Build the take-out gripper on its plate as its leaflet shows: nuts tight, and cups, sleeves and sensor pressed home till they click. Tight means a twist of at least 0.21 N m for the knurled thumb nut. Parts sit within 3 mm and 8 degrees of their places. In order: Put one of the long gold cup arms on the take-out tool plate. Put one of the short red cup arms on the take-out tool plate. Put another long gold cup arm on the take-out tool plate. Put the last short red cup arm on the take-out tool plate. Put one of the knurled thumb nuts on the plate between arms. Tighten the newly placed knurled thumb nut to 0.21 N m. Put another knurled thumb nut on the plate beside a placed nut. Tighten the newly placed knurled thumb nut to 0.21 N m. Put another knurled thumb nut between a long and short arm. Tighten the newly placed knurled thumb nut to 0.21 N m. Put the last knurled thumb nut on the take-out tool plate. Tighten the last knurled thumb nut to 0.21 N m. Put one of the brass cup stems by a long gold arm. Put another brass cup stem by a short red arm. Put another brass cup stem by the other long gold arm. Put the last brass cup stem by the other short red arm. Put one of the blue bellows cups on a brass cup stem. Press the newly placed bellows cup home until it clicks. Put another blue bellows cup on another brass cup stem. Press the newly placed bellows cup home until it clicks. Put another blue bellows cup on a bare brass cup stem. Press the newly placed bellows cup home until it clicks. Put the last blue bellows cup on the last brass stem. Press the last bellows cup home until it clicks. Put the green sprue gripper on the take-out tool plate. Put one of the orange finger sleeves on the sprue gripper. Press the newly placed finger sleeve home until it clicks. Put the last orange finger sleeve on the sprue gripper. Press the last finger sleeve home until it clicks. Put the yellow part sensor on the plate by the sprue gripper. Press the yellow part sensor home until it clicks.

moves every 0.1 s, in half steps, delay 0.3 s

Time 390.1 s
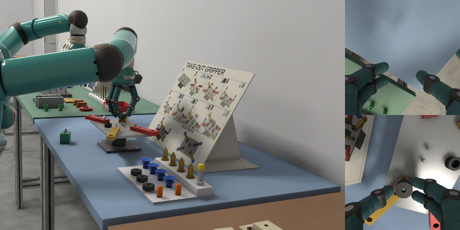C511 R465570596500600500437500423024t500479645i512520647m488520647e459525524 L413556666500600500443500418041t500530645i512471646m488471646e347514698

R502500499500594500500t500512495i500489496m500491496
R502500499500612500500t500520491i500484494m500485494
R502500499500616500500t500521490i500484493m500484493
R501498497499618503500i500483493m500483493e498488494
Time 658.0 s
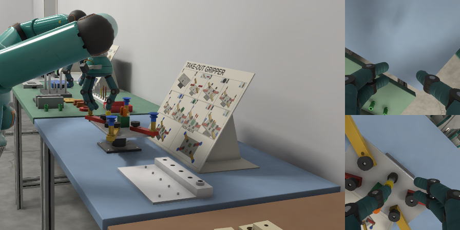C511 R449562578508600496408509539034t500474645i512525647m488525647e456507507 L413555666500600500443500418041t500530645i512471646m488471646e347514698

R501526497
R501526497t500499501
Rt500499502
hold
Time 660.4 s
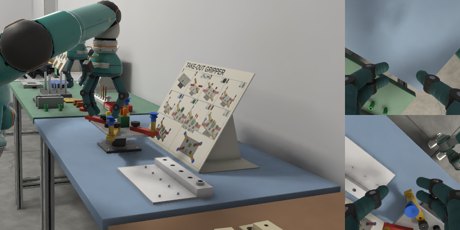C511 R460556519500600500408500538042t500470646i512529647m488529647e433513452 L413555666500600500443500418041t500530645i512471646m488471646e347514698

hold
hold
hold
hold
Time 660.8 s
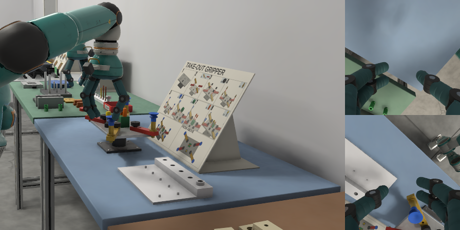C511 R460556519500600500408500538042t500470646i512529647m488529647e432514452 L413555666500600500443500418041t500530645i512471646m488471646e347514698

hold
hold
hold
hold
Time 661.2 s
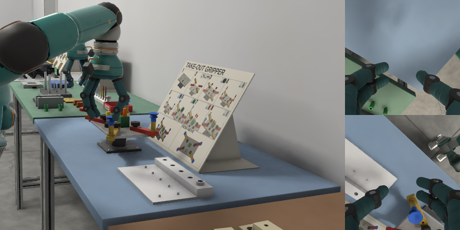C511 R460556519500600500408500538042t500470646i512529647m488529647e432514452 L413555666500600500443500418041t500530645i512471646m488471646e347514698

hold
hold
hold
hold
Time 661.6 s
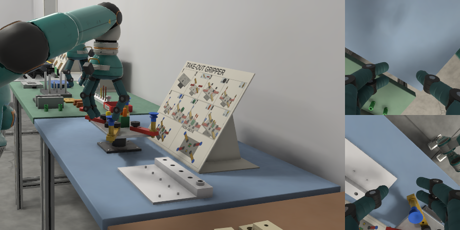C511 R460556519500600500408500538042t500470646i512529647m488529647e432514452 L413555666500600500443500418041t500530645i512471646m488471646e347514698

done
